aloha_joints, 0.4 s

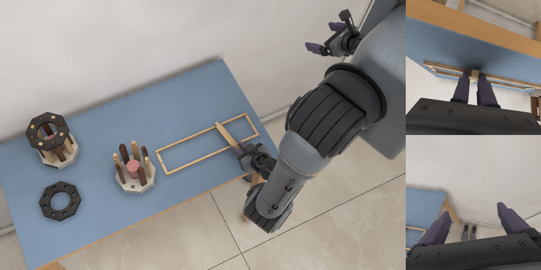R joints -49 -8 -1 129 9 -28 163, 317 -263 287, 77 -14 -62, -6 -99 15, 94. L joints 0 18 -83 60 49 -16 48, 300 104 26, 77 -13 -62, 16 99 0, 20. Torso joints 683. Base. Camera -79 687 1493, 30 -33 -90, -70 -71 2
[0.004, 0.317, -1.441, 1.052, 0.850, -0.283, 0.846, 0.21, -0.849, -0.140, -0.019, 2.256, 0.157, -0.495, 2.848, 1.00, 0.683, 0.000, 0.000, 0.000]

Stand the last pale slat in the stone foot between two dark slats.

[0.019, 0.361, -1.479, 1.138, 0.876, -0.334, 0.825, 0.00, -0.849, -0.141, -0.019, 2.255, 0.158, -0.494, 2.848, 1.00, 0.683, 0.000, 0.000, 0.000]
